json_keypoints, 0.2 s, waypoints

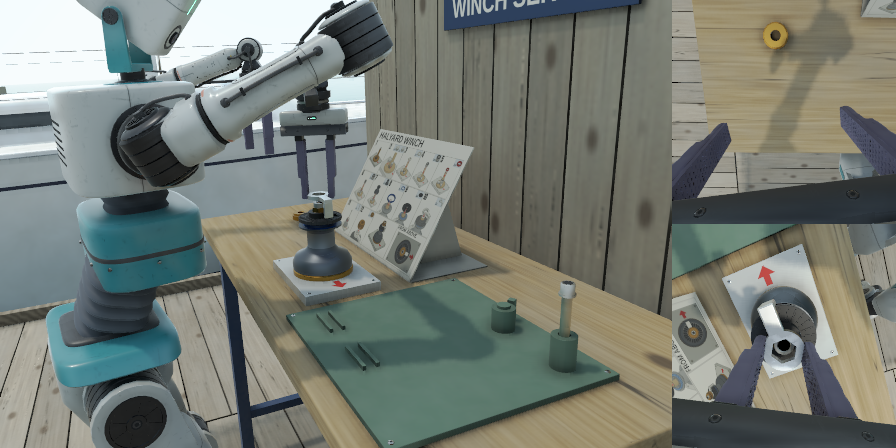R 383 -79 181, 0 0 -100, -78 63 0, 42. L 450 379 219, 0 0 -100, 0 -100 0, 128. Base. Camera -129 -1034 429, 48 83 -28, 86 -51 -5
{"right": {"points": [382.9, -79.4, 300.7, 407.1, -98.6, 180.7, 358.6, -59.7, 180.8]}, "left": {"points": [450.0, 379.4, 338.8, 450.2, 305.2, 218.9, 450.0, 453.2, 218.6]}, "base": [0.0, 0.0, 0.000]}

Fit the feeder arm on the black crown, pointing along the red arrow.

{"right": {"points": [382.0, -79.9, 288.7, 402.6, -96.3, 168.7, 361.2, -62.8, 168.8]}, "left": {"points": [450.1, 379.4, 338.7, 450.3, 305.2, 218.9, 450.0, 453.2, 218.6]}, "base": [-0.1, 0.0, 0.000]}
